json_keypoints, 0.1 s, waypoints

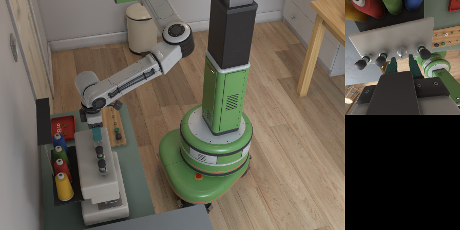R 611 386 1025, 0 0 -100, -8 -100 0, 34. Base. Camera 709 1486 2128, -24 -69 -69, -94 33 0
{"arm": {"points": [611.2, 385.5, 1144.8, 613.4, 412.5, 1024.8, 609.0, 358.7, 1024.8]}, "base": [0.0, 0.0, 0.000]}

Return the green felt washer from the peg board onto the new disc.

{"arm": {"points": [601.8, 364.2, 1164.3, 604.4, 390.6, 1044.2, 599.5, 336.8, 1044.4]}, "base": [0.4, -0.1, 0.000]}
